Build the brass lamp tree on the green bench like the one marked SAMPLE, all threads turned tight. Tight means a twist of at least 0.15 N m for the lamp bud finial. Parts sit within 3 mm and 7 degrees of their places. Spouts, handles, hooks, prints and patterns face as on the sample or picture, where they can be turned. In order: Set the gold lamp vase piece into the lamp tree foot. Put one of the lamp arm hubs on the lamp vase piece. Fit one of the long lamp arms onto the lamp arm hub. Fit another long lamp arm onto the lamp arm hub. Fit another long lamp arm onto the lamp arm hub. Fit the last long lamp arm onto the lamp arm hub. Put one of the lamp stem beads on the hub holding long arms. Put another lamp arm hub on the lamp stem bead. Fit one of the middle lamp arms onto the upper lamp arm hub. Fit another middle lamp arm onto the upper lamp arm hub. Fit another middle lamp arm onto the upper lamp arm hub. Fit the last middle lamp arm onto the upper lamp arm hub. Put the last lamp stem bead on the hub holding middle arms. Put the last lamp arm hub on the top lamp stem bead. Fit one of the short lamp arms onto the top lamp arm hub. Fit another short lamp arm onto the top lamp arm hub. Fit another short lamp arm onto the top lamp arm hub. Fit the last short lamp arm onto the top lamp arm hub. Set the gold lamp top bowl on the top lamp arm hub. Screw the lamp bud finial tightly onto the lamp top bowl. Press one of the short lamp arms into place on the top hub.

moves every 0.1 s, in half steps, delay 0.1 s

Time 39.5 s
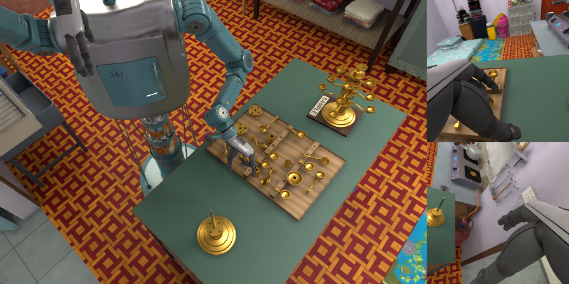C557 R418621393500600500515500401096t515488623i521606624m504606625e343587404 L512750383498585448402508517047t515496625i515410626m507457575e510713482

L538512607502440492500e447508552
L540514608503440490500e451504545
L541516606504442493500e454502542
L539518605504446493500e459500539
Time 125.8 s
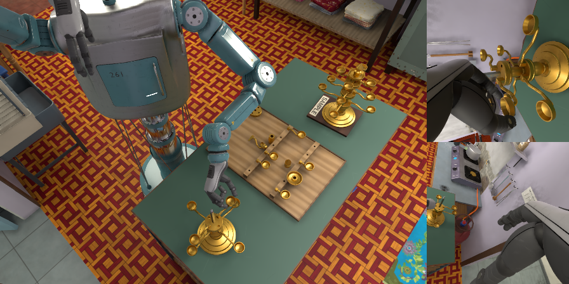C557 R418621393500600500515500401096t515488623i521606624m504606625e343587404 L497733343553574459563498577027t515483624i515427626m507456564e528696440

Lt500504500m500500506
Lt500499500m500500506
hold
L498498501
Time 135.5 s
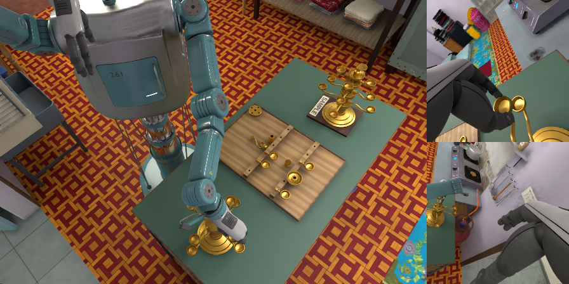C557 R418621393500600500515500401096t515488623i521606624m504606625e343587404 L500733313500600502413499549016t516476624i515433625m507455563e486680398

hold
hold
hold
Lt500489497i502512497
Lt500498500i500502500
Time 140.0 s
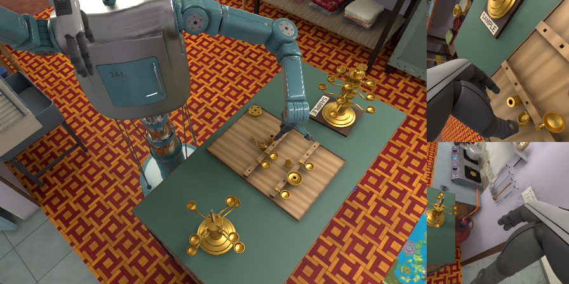C557 R418621393500600500515500401096t515488623i521606624m504606625e343587404 L548749418457589488465471411037t515489624i515418626m506457574e546674468

L472558530495444513500
L469554517495454511500e489522528
L471546509496464507500e486528523
L477538500495476505500
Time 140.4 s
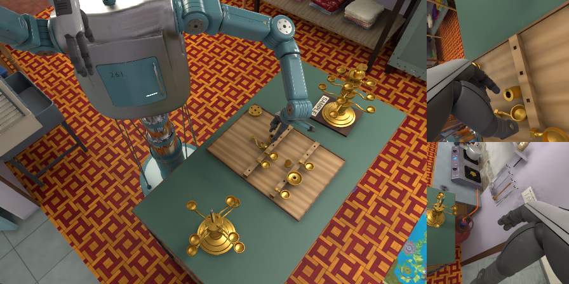C557 R418621393500600500515500401096t515488623i521606624m504606625e343587404 L542760422457585469500466406037t515489624i515418626m506457574e544677474

L485528496497484503500
L491514496
L496504499500498500500
hold
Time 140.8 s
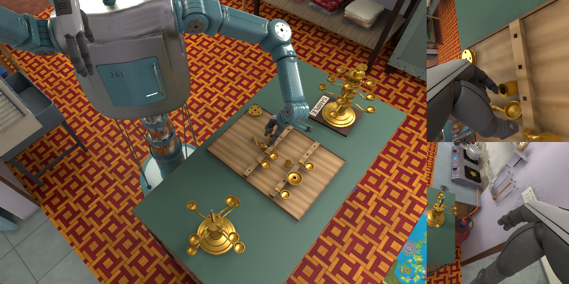C557 R418621393500600500515500401096t515488623i521606624m504606625e343587404 L539764421458584465507465407037t515489624i515418626m506457574e543680475

hold
L493518494497500503500t500498500
L485534486497500505500t500494500i500504500
L483536485
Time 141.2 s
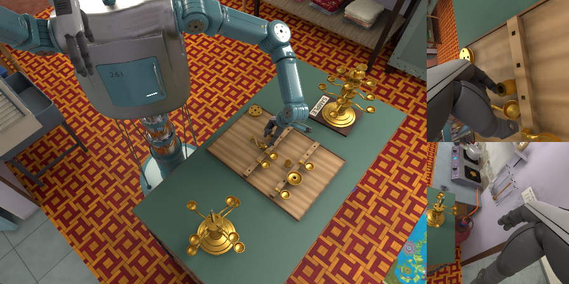C557 R418621393500600500515500401096t515488623i521606624m504606625e343587404 L538767420457582464508463407034t515487624i515418626m506457574e541684474

L488526489i500505500
L493514494t500496500i500505500
Lt500497500i501506500
L497506497t500497500i501506500
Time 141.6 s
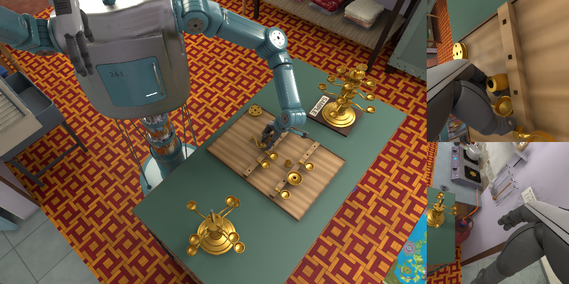C557 R418621393500600500515500401096t515488623i521606624m504606625e343587404 L536770419457583464508464407026t515482624i514424625m506457574e540687472

Lt500496500i501506500
Lt500496500i501506500
Lt500496500i501505500
Lt500495500i500505500
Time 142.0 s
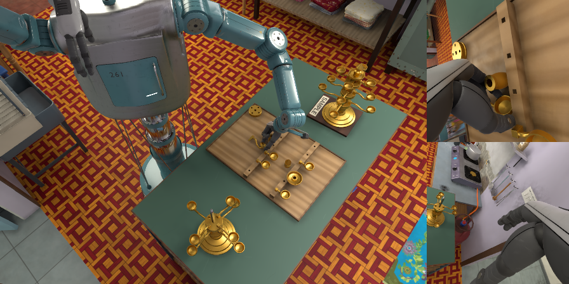C557 R418621393500600500515500401096t515488623i521606624m504606625e343587404 L536770418457582464508463407020t515479625i515431625m506457574e540687472

Lt500495500i500505500
Lt500497499i500503499
Lt501490498i501509498m500500498
Lt502483496i502515495m500500497
Lt502480495i502517495m500500497
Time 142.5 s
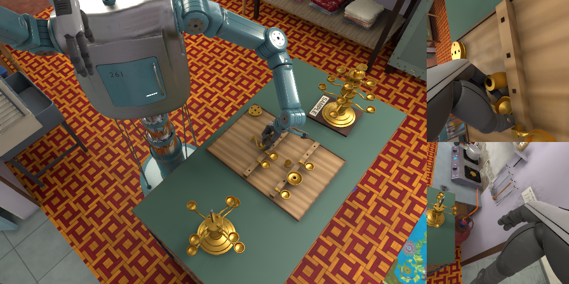C557 R418621393500600500515500401096t515488623i521606624m504606625e343587404 L536770418457582463508463407018t514478624i515433625m506457573e540687472

Lt503479495i502517495m500500497
L499492502502502501500m500500497
L500474500502506501500t503480495m500500497
L498454493503512497500t502484496i502515496m500500497
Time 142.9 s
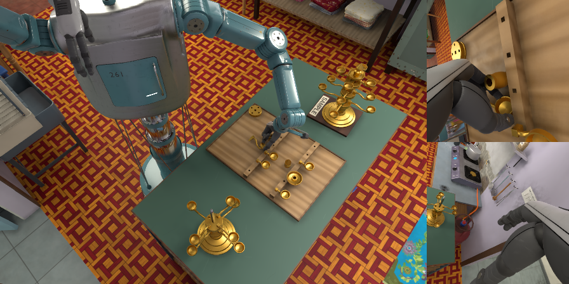C557 R418621393500600500515500401096t515488623i521606624m504606625e343587404 L536769418456582464507464407016t515476624i515434625m506457569e541685472

L491440485502524494500t501490498i502510498m500500497
L480432472503536490500t501488498i502512497m500500497
L469430459503548488500t501486497i502514496m500500497
L460430448504558486500t501484496i502516495m500499498
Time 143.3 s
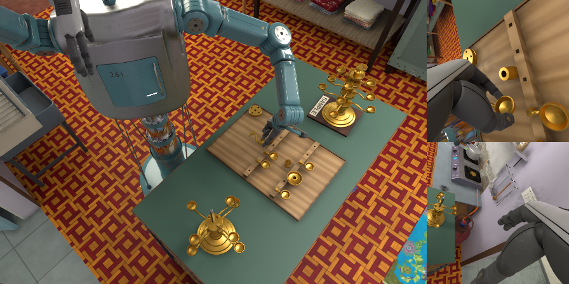C557 R418621393500600500515500401096t515488623i521606624m504606625e343587404 L533757415455585474487465407016t515476624i515433626m506457565e543681468

L452434440502564484500t502483496i503518495m500499498e493512432
L449440435499568481500t501482495i503518494m500499499e493502422
L449446435497572481500e494490418
L448452437494574482500e494484420
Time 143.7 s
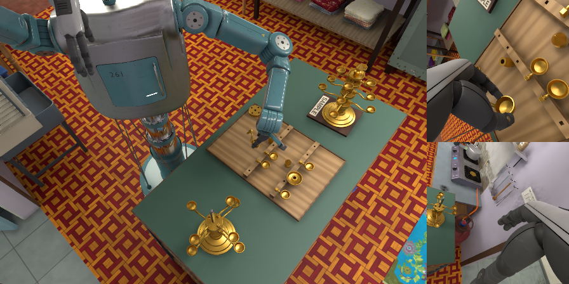C557 R418621393500600500515500401096t515488623i521606624m504606625e343587404 L523744403459591496441470425016t515476624i515433625m506456563e542682453

L448456439492574483500e492478426
L448460439488572484500e493470432
L448464439485572486500e492464436
L449466441485574488500e492458442
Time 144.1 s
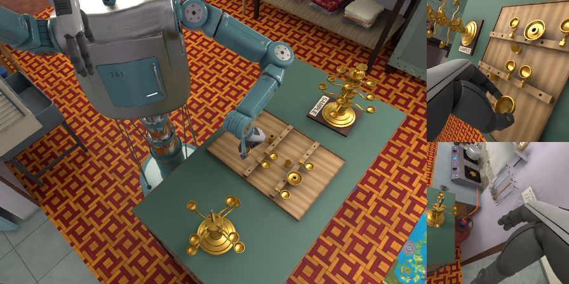C557 R418621393500600500515500401096t515488623i521606624m504606625e343587404 L513735391473596508408477468017t515476624i515434625m506455563e540676438

L449468443484574492500e491468454
L449470443481574493500e490482466
L447472443481574495500e492490475
L447472441480572497500e494488482
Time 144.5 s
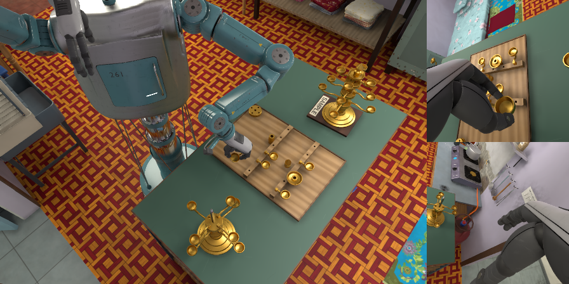C557 R418621393500600500515500401096t515488623i521606624m504606625e343587404 L502729378484598508404483523017t515476624i515434625m506455563e538671430

L447474441479572501500
L448476439481572503500
L446478436482574506500
L443480432481572510500
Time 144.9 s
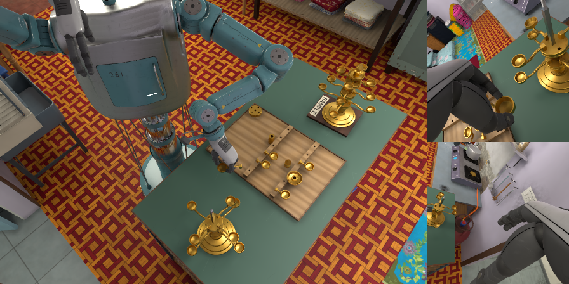C557 R418621393500600500515500401096t515488623i521606624m504606625e343587404 L491723366487599502430489570017t515476624i515434625m506455563e537669428

L442484429482568512500
L444490430484562512500
L445494432489556512500
L452504438491546510500
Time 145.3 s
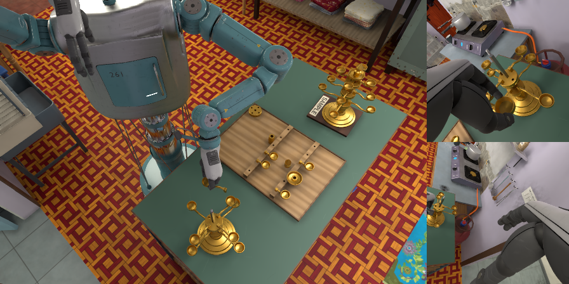C557 R418621393500600500515500401096t515488623i521606624m504606625e343587404 L479720351480598499472496596017t515476624i515434625m506455563e535669424

L460516448493534511500
L474526464496524509500
L488532482497514505500
L496526493497506503500
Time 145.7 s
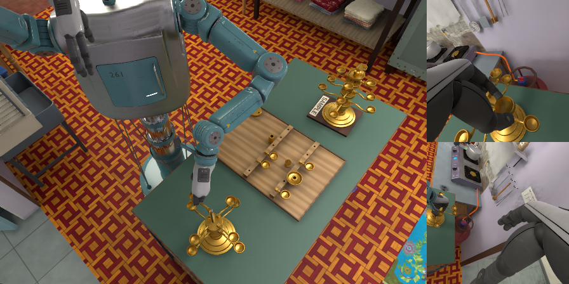C557 R418621393500600500515500401096t515488623i521606624m504606625e343587404 L471724342474597500495499600017t515476624i515434625m506455563e531672421

L498514499499502502500
hold
hold
hold
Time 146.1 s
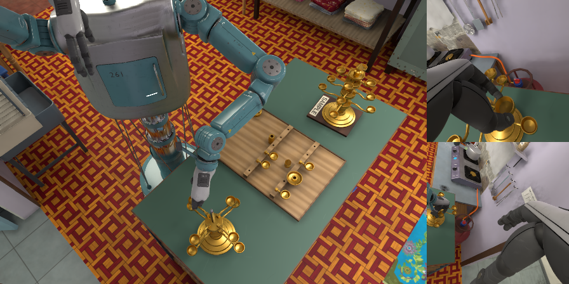C557 R418621393500600500515500401096t515488623i521606624m504606625e343587404 L470727341473596500497499600017t515476624i515434625m506455563e531673421

L502500501
L502502499501498498500
L502506499
L500508500
L500510500
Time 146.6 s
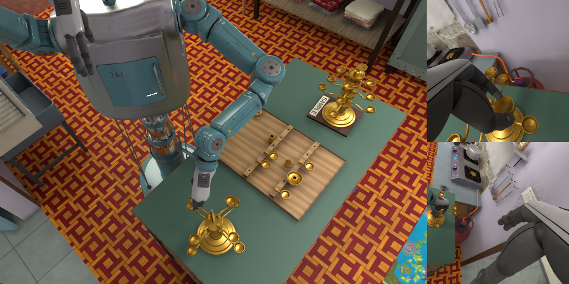C557 R418621393500600500515500401096t515488623i521606624m504606625e343587404 L471728341474597500496499600017t515476624i515434625m506455563e531673421

L500512500
L500512500
L500512500
L502512501
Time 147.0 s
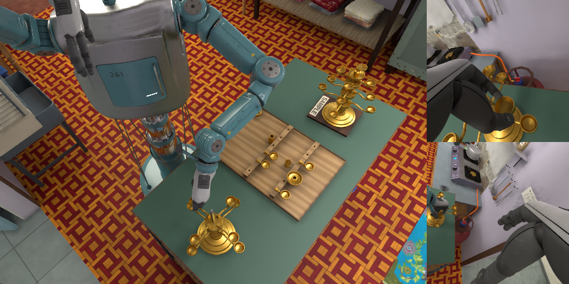C557 R418621393500600500515500401096t515488623i521606624m504606625e343587404 L471730341474597500497499600017t515477624i515434625m506455563e530674421

L504512499
L504510499
hold
L500496500t500480495i503516495
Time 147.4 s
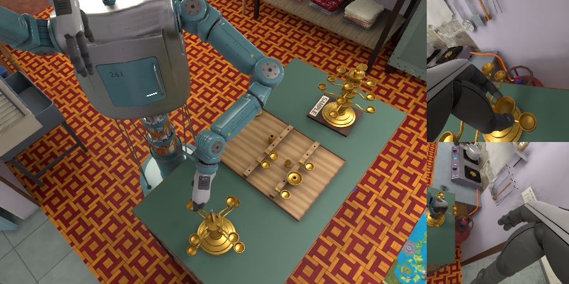C557 R418621393500600500515500401096t515488623i521606624m504606625e343587404 L471732341474597500496499600017t515477624i515435625m506455563e530675421

hold
hold
hold
hold
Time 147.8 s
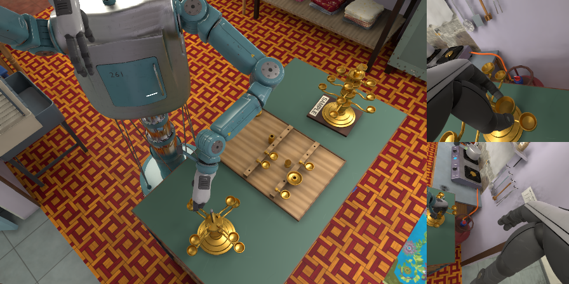C557 R418621393500600500515500401096t515488623i521606624m504606625e343587404 L471731341474597500496499600017t514477624i516434625m506455563e530675421

hold
L502498499501498504500
L503498497501496511500
L503500497503496511500
L502506499
L500508500
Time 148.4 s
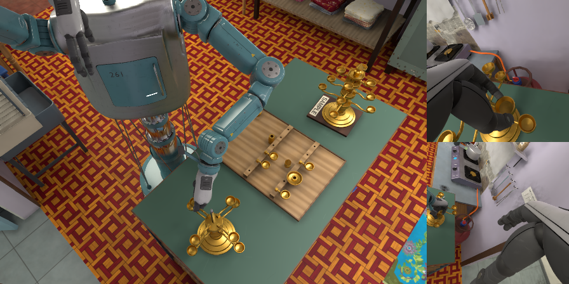C557 R418621393500600500515500401096t515488623i521606624m504606625e343587404 L471731341468595501494497600017t514477624i516434625m506455563e531675421

hold
hold
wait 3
Lt501490498i501509498
Lt499500500i500501500
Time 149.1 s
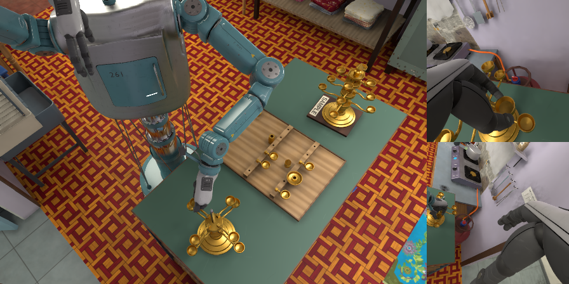C557 R418621393500600500515500401096t515488623i521606624m504606625e343587404 L471732341468595501494497600017t514477624i516434625m506455563e530675422

Lt500501500i500499500
Lt500501500i500499500
Lt500501500i500498500
Lt500502500i500497500
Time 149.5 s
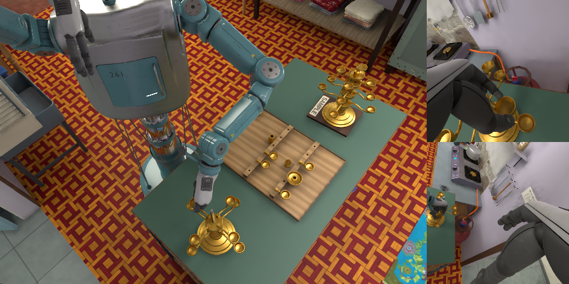C557 R418621393500600500515500401096t515488623i521606624m504606625e343587404 L471732341468595501494497600020t514479624i516432625m506455563e530675422

Lt500508500i500490500m500501504
Lt501508500i500488500m500501507
Lm500502507
Lm500500506
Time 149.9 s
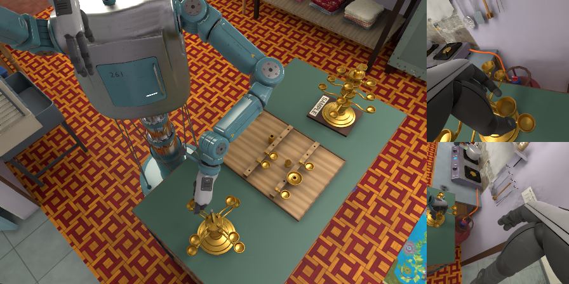C557 R418621393500600500515500401096t515488623i521606624m504606625e343587404 L471732341468595501494497600031t515486624i516422625m506457568e530675422

Li499498500m500500505
hold
L500498500
L499492502
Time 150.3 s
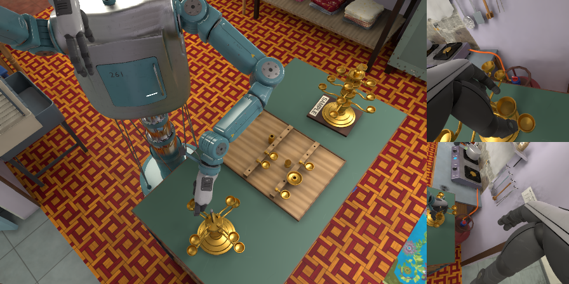C557 R418621393500600500515500401096t515488623i521606624m504606625e343587404 L471732341468595501494497600034t515487624i515419625m506457574e531675422

L497484505
L494476509
L493456511
L493430511
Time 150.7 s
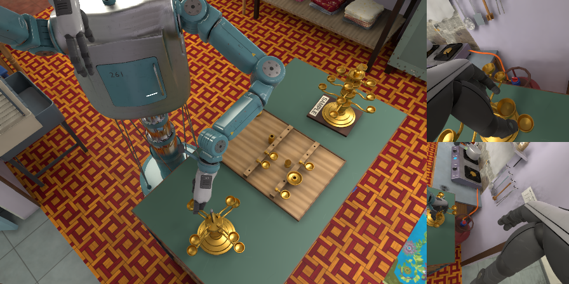C557 R418621393500600500515500401096t515488623i521606624m504606625e343587404 L470728342468595501494497600034t515487624i515419625m506457574e532673422

L496426509
L497442505
L499462502
L501472498
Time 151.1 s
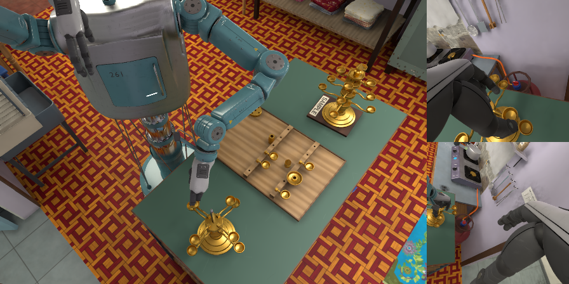C557 R418621393500600500515500401096t515488623i521606624m504606625e343587404 L469715344468595501494497600034t515488624i515419625m506457574e533669422

L500482500
hold
L500498500
hold
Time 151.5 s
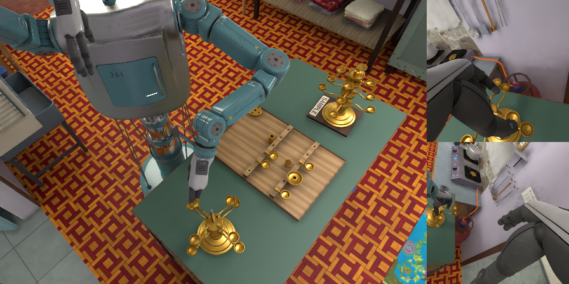C557 R418621393500600500515500401096t515488623i521606624m504606625e343587404 L469711344468595501494497600034t515488624i515419625m506457574e534668422

hold
hold
Le493530504
Le485554509
Le477564509
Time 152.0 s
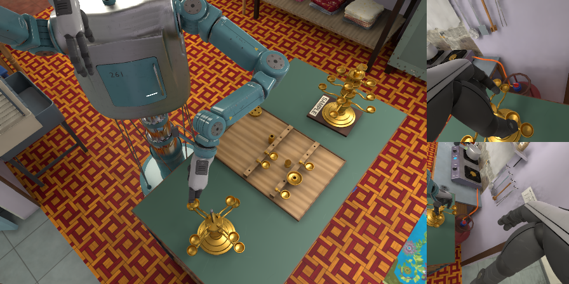C557 R418621393500600500515500401096t515488623i521606624m504606625e343587404 L469712344468595501494497600034t515488624i515419625m506457574e532673422

Le475562510
Le469562508
L500500500e463562507
Le459560506
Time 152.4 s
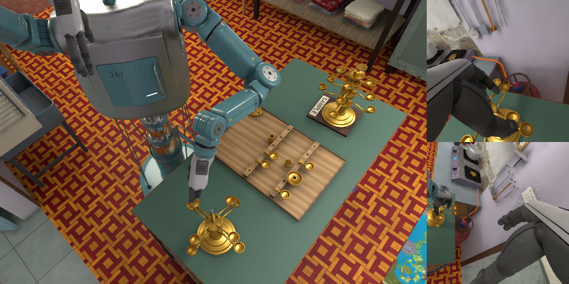C557 R418621393500600500515500401096t515488623i521606624m504606625e343587404 L469711344468595501494497600034t515488624i515419625m506457574e526686424

Le453560504
Le445558504
Le439556503
Le435550502
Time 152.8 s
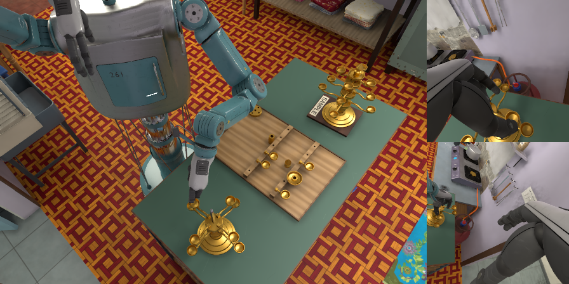C557 R418621393500600500515500401096t515488623i521606624m504606625e343587404 L469711344468595501494497600034t515488624i515419625m506457574e515698425

Le452534500
hold
hold
hold
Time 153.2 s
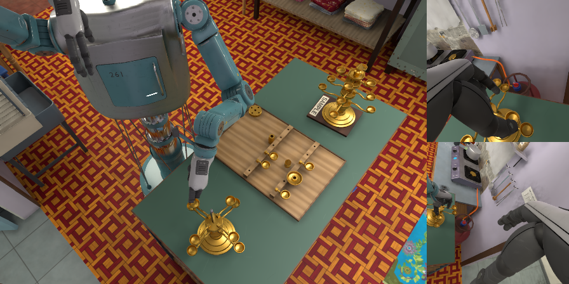C557 R418621393500600500515500401096t515488623i521606624m504606625e343587404 L469712344468595501494497600034t515488624i515419625m506457574e509702425

L511494513t500494500i500505500
L526490527499498502500
L542496544i500505500
L553504557499498504500t500496500i500504500
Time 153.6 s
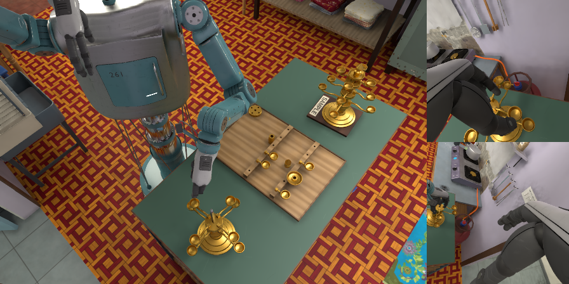C557 R418621393500600500515500401096t515488623i521606624m504606625e343587404 L474710349467595501493497600027t515482624i515423625m506457574e513703430

L566512571499496504500t500499500i500501500
L576518582498496506500t500496499i500505499
L582524590500496506500t500501500i500499500
L584528592500496508500i500499500e533500626
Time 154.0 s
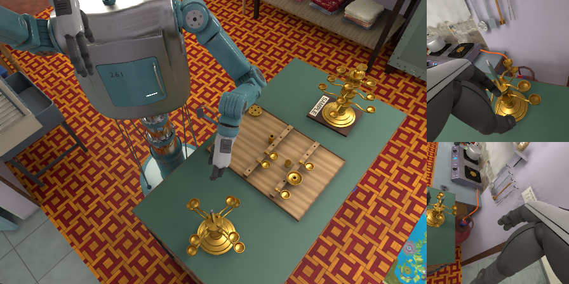C557 R418621393500600500515500401096t515488623i521606624m504606625e343587404 L490714365464593498490498600022t515479624i515427625m506457574e523705451

L584532590500494508500e518498629
L582534590498494508500e506494628
L582536590498494508500e494492620
L582540590500494508500e478494610
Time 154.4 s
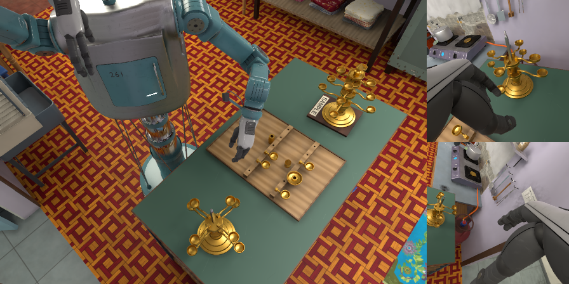C557 R418621393500600500515500401096t515488623i521606624m504606625e343587404 L507720384458591495486499599025t515482624i515425625m506457574e525704478

L582544590500492508500
L581548587498492508500
L581552587498494508500
L579554585498494508500
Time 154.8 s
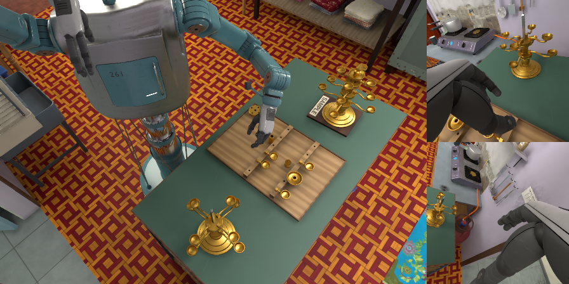C557 R418621393500600500515500401096t515488623i521606624m504606625e343587404 L524730402453588491481500598025t515482624i515425625m506457574e518702496

L574558581498494506500
L569564576498496506500
L560566565500496506500
L550564552
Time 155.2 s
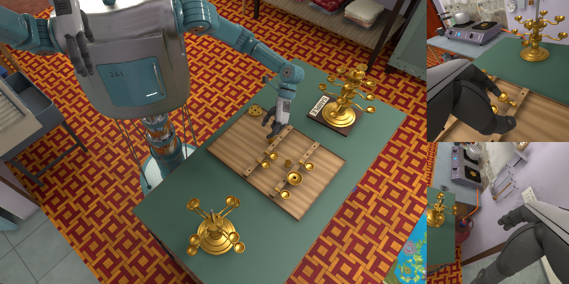C557 R418621393500600500515500401096t515488623i521606624m504606625e343587404 L538743418448585488478500597025t515482624i515425625m506457574e513702502

L536560538499498502500
L524556527
L512548516500498500500
L506536508
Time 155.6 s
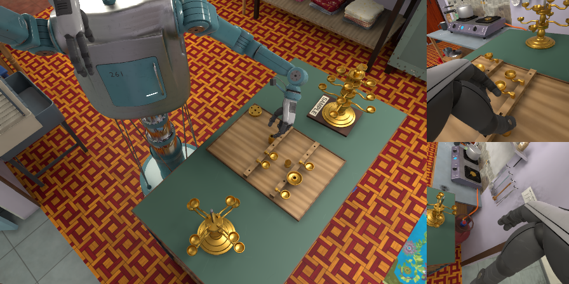C557 R418621393500600500515500401096t515488623i521606624m504606625e343587404 L544754424447584487476500597025t515482624i515425625m506457574e513704500

L501520502
L500506500500500500500
hold
hold
L502520499502500501500t500497500i500502500
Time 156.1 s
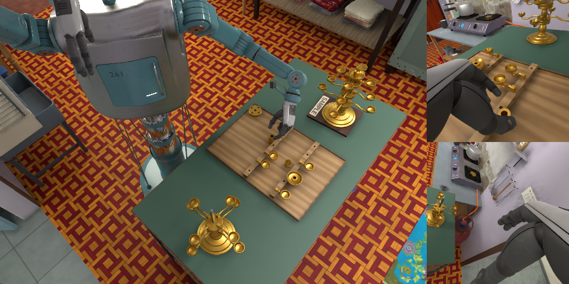C557 R418621393500600500515500401096t515488623i521606624m504606625e343587404 L544757425447584487476501597025t515482624i515425625m506457574e512705499

L502538499t500495500i500504500
L501540498t500495500i500504500
L500530500t500495500i500504500
L500516500t500496500i500504500
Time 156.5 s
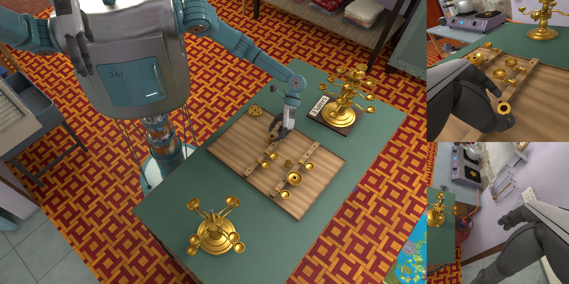C557 R418621393500600500515500401096t515488623i521606624m504606625e343587404 L545764424447584487476500597019t515477624i515428625m506457574e512706496

Lt500496500i500504500
Lt500496500i500504500
Lt500496500i500505500
Lt500496500i500505500
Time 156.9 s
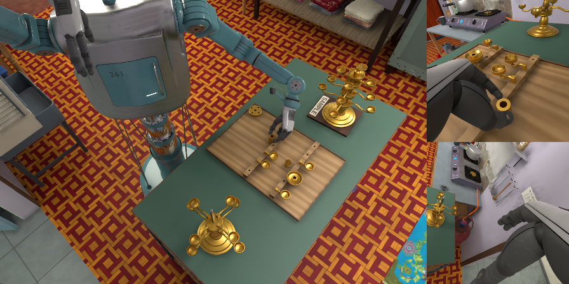C557 R418621393500600500515500401096t515488623i521606624m504606625e343587404 L545765424447584487476500597013t515473624i515432625m506457574e512706496

Lt500501500i500505500
Lt499500500i500501500
Lt500494498i500505498
Lt501487497i501509497m500500497
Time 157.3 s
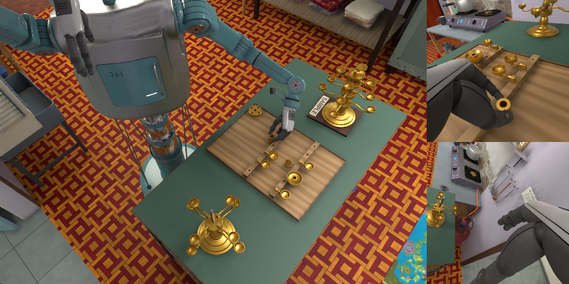C557 R418621393500600500515500401096t515488623i521606624m504606625e343587404 L545765424447584487476500597011t515472625i515436626m506457574e512706496

Lt502484496i502513496
Lm500500497
L500500500t501486496i502513496m500500497
Lm500500497
L500490500m500500497
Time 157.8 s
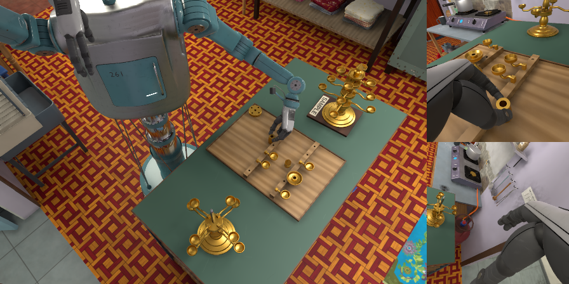C557 R418621393500600500515500401096t515488623i521606624m504606625e343587404 L545765424447584487476500597008t515470624i515437625m506457570e512706496

L500472500m500500497
L497448495
L491428485m500500497
L483414469
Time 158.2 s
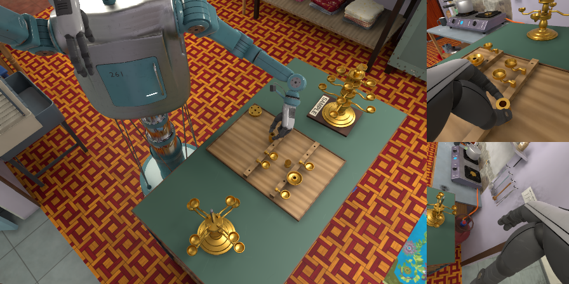C557 R418621393500600500515500401096t515488623i521606624m504606625e343587404 L544757424447584487476500597008t515469624i515436625m506457566e513704499

L471406451
L461406436499498502500m500499498
L456412424
L450418415499498502500
